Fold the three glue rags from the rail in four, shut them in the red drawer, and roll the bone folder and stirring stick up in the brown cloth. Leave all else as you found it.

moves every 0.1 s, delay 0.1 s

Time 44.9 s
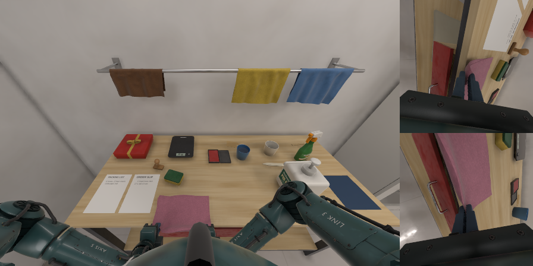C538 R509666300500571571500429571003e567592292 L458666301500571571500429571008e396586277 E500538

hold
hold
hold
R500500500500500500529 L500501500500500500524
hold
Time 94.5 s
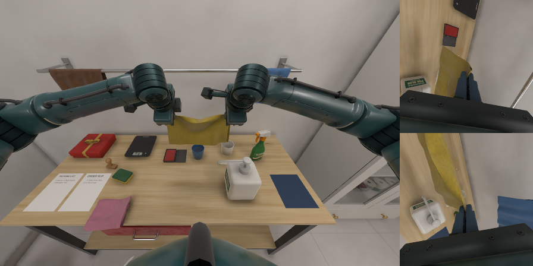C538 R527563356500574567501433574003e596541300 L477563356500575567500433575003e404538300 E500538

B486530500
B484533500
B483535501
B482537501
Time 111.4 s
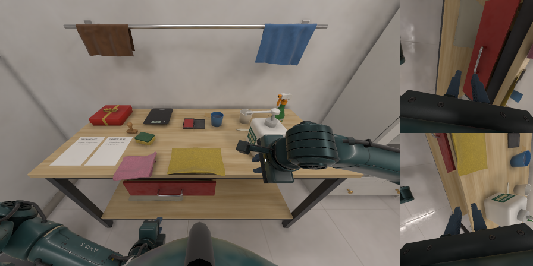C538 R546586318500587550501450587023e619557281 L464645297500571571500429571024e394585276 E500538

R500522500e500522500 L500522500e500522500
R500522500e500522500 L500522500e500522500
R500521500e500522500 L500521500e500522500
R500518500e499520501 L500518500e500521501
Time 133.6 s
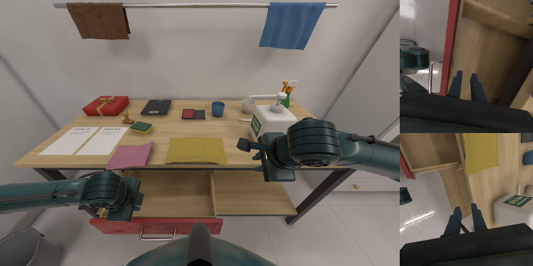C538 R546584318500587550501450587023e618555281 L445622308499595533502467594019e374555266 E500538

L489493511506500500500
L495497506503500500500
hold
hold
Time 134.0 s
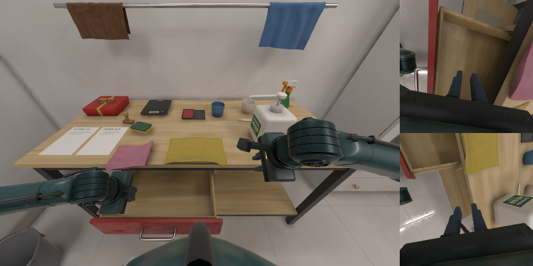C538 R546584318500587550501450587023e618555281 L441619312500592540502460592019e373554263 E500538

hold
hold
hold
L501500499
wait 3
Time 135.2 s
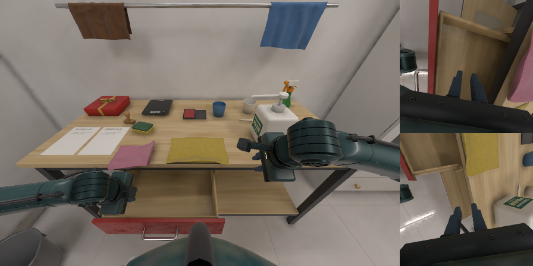C538 R546584318500587550501450587023e617555281 L441619312500592540502460592019e371554263 E500538

B497531500
B497531500
B497528499
B497523499
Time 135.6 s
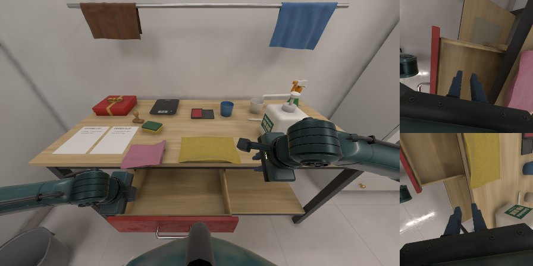C538 R546584318500587550501450587023e617555281 L441619312500592540502460592019e372554263 E500538

B498515500
B499507500
hold
hold
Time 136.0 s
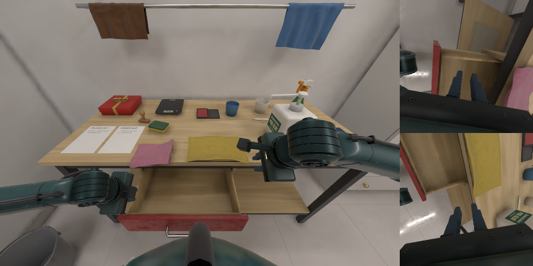C538 R546584318500587550501450587023e619555281 L442619312500592540502460592019e373554263 E500538

hold
hold
hold
R500498500 L500498500
R500492500e500492500 L500492500e500492500
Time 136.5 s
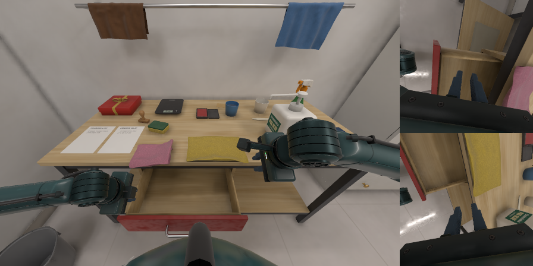C538 R546584318500587550501450587023e618555281 L441619312500592540502460592019e373554263 E500538

R500484500e500484500 L500485500e500484500
R500481500e500480500 L500481500e500480500
R500485500e500484500 L500485500e500484500
R500492500 L500492500e500491500
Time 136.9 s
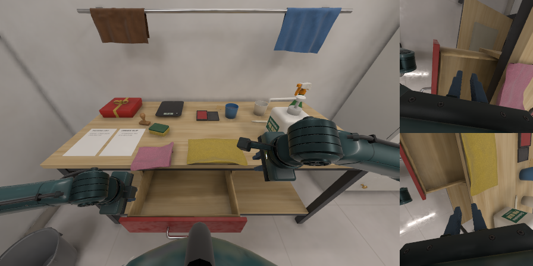C538 R546584318500587550501450587023e618554281 L441619312500592540502460591019e373553263 E500538

hold
hold
hold
hold
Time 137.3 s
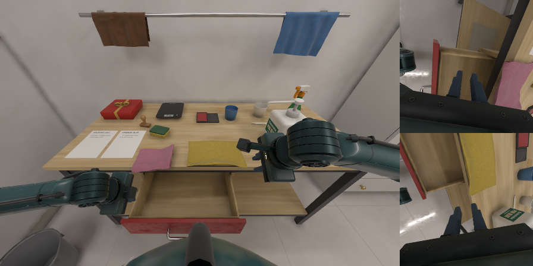C538 R546584318500587550501450587023e618555281 L441620312500592540502460592019e373554263 E500538

R492503503502500500537 L499498502502500500540
R482508506503500500500 L497497505504500500540
R470513509505500500500 L495496508506500500540
R463515510507500500500 L495495510508500499500
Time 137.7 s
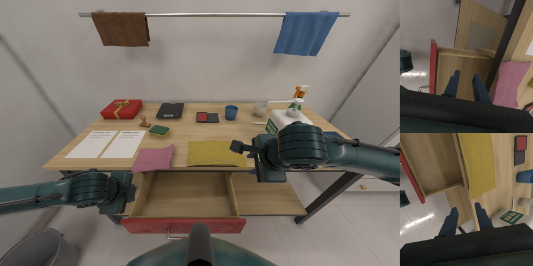C538 R540587320500584554501446584046e612558287 L440619314500589545502455589038e372554262 E500538

R458516510507500500500 L495494510509499499500
R458516510507500500500 L494494510509499500500
R458516509508500500500 L495495510509500500500
R458516508508500500500 L495495510510500500500
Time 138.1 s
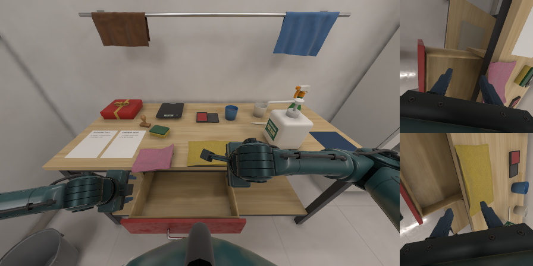C538 R522594324501578562501438578060e595565298 L438616318500583556501444583059e371553259 E500538

R457515506508499500500 L495495509510500499500
R457515505507499500500 L496496508509500499500
R457514503507500501500 L496496508509500500500
R457514502507500501500 L496496508509500500500
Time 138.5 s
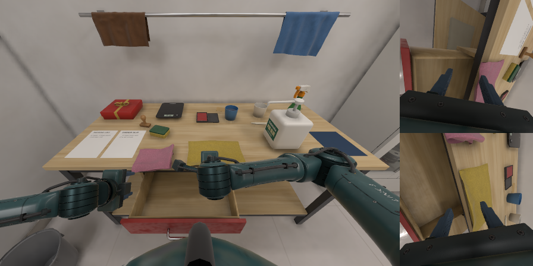C538 R504600327501571570500430571060e576571304 L436614322500574567500433574059e370553256 E500538

R457513500508500500500e456507505 L497496508509500500500
R457513500508499500500e456505503 L497496508509500500500
R457512500507499500500 L497496507509500500500
R457512500507500501500 L497496507509500500500
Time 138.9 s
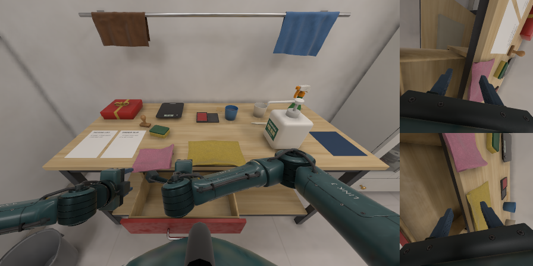C538 R486606327501563578500422563060e558573305 L435612325500565576500424565059e370554254 E500538

R456512500507500501500 L497496507510500500500
R457512500507500500500 L497497506509500500500
R464509500506499500500 L498498505507500500500
R474506500504499500500 L499498504505500500500
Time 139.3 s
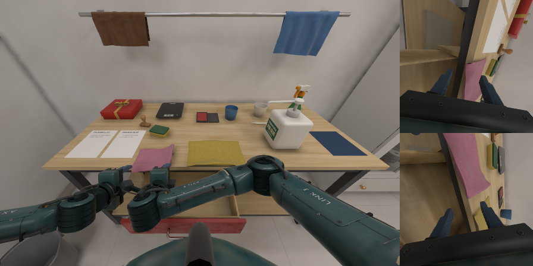C538 R469610328501554584500416554060e541576301 L434611327500555583500417555059e370555253 E500538

R487503501 L500499502503500500500
R495501500
R500500500500500501500
hold
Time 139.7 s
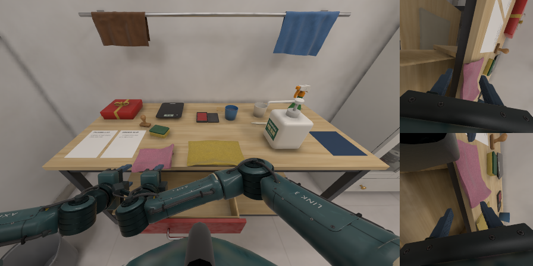C538 R466611328500553585500415553060e537576300 L434611328500553585500415553059e370555253 E500538

hold
hold
R502501498497500500495
R504502497493500500500
R507504495488500500500
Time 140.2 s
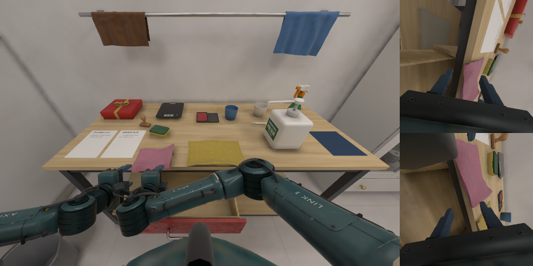C538 R466611327500557582501418557055e539577300 L434611328500553585500415553059e370555253 E500538

R509507493484500499495e511501502
R509508491483500499500e512502502
R509509492483500500495e512504501
R509511491483500500500
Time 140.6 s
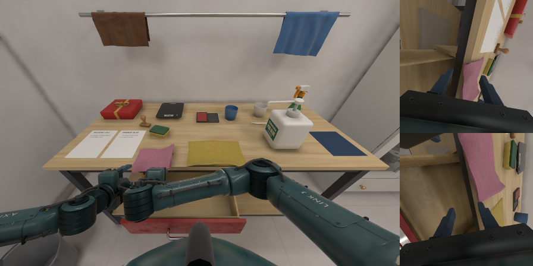C538 R470615324500574567500433574045e543578301 L434611328500553585500415553059e370555253 E500538

R510511491483500500495
R510511490483500500500
R510512491483500500495
R510514491482499500500
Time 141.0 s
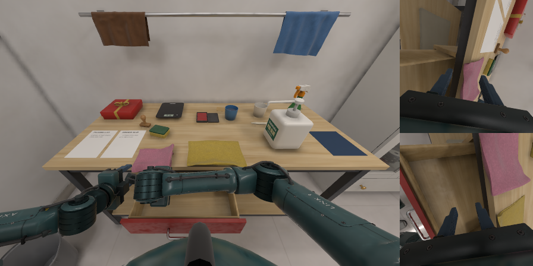C538 R474619320500589546500454589035e548581300 L434611328500553585500415553059e370555253 E500538

R512516491482500500495
R513518490483500500500
R512520489483500500495
R510521489483500500500
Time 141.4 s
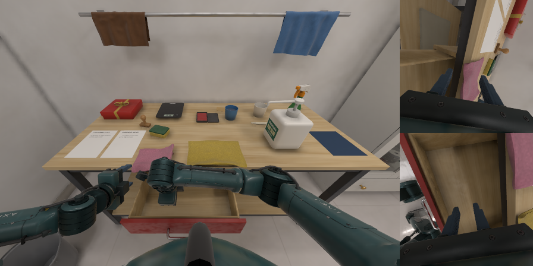C538 R479627316500597523500477597025e553585298 L434611328500553585500415553059e370555253 E500538

R508522490484500500495
R505523492488500500500
R502524494492500500500
R500526495
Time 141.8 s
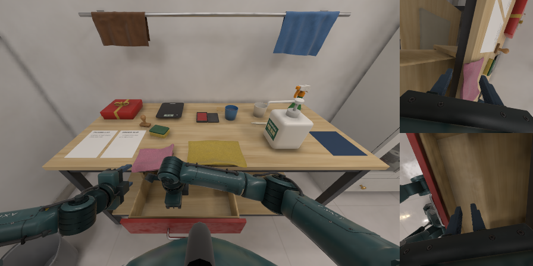C538 R481636312500600504500496600020e555589295 L434611328500553585500415553059e370555253 E500538

R500527495
R500523497
R500517498
R500509499500500500500
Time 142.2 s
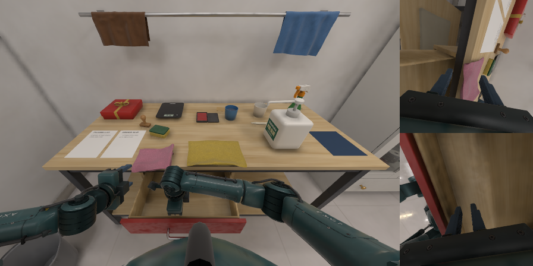C538 R481646311500600504500496600020e554593292 L434611328500553585500415553059e370555253 E500538

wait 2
R500500500
R500500499
R500500498
R500500496
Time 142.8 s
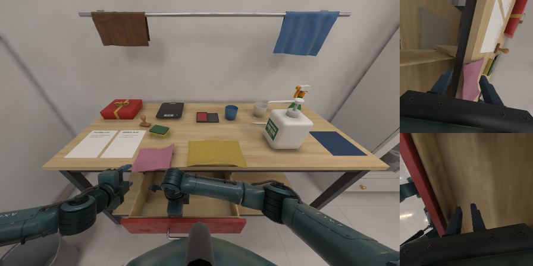C538 R481647310500600504500496600020e555593292 L434611328500553585500415553059e370555253 E500538

R500500495
R500500494
R500500495
R500500495
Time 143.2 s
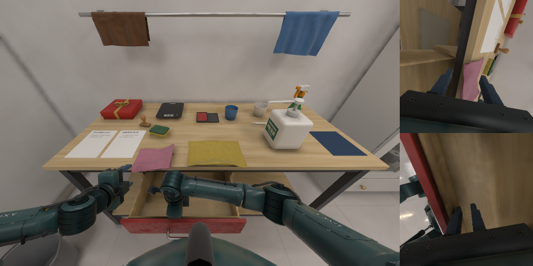C538 R481647308500600504500496600020e555594292 L434611328500553585500415553059e370555253 E500538

R500500494
R500500494
R500500493
R500500493
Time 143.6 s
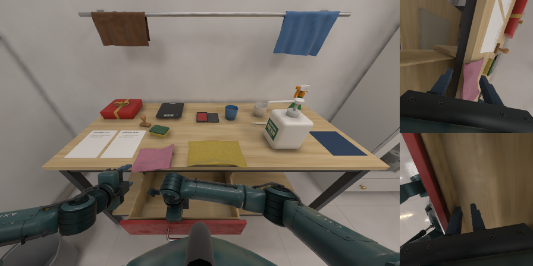C538 R481647306500600504500496600019e555594291 L434611328500553585500415553059e370555253 E500538

R500500493
R500500493
R500500493
R500500493
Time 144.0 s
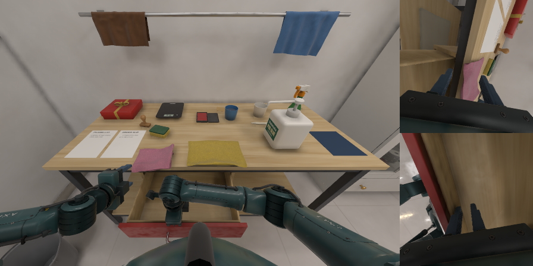C538 R481647303500600504500496600019e555595290 L434611328500553585500415553059e370555253 E500538

R500500493
R500500493
R500500494
R500500494
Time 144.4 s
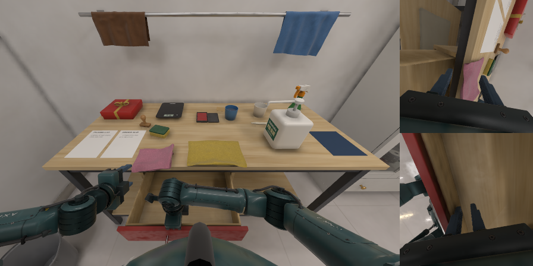C538 R481647301500600504500496600019e556596290 L434611328500553585500415553059e370555253 E500538

R500500494
R500500493
R500500493
R500500493
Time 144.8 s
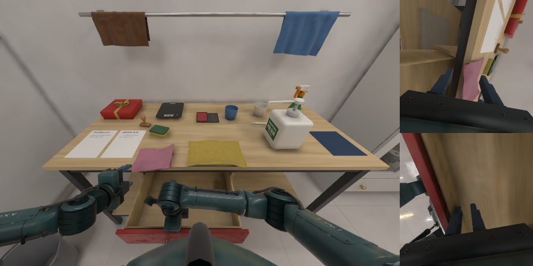C538 R481647298500600504500496600019e556596289 L434611328500553585500415553059e370555253 E500538

R500499494
R500499494
R500499494
R500500493
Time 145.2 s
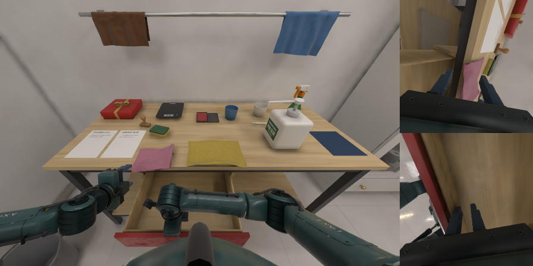C538 R481647296500600504500496600019e556597288 L434611328500553585500415553059e370555253 E500538

R500499494
R500499494
R500500494
R499500494
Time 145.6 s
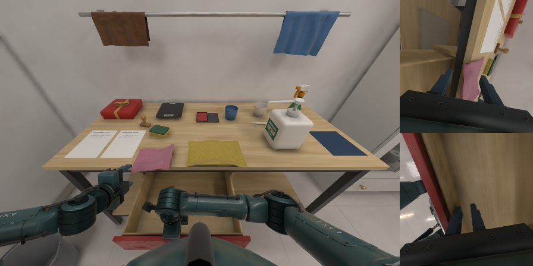C538 R481647294500600504500496600019e556598288 L434611328500553585500415553059e370555253 E500538

R499500496e499498502
hold
R500500499
hold
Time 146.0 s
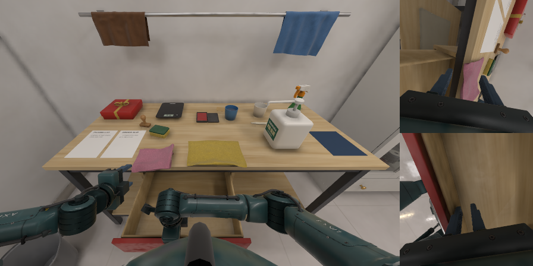C538 R481647293500600504500496600019e556597288 L434611328500553585500415553059e370555253 E500538

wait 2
R499497506500500500526
R497494514
R496490523502500500500
R495487527505500500500
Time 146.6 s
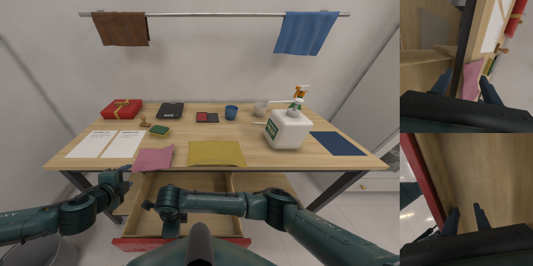C538 R480644298500600504500496600041e555595290 L434611328500553585500415553059e370555253 E500538

R493483529511500500500
R492481528515501500500
R491479525517501500500
R491478524517500500500
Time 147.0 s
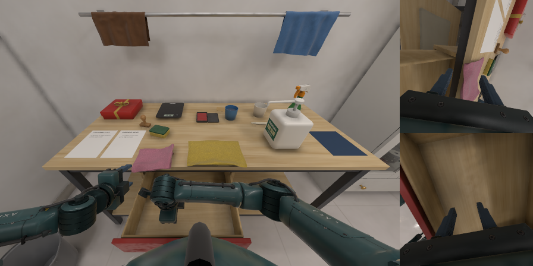C538 R477637309500597523501477597045e551590294 L434611328500553585500415553059e370555253 E500538

R490478522517500500500
R490479521517500500500
R491481519518500500500
R491483518518500500500
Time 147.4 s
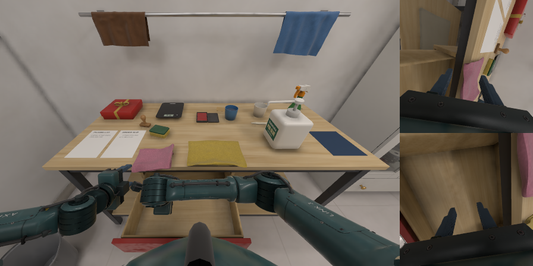C538 R473628318501589546500454589045e547585297 L434611328500553585500415553059e370555253 E500538

R491484517517500500500
R491484517517500500500
R492485516517500500500
R492486514517500500500
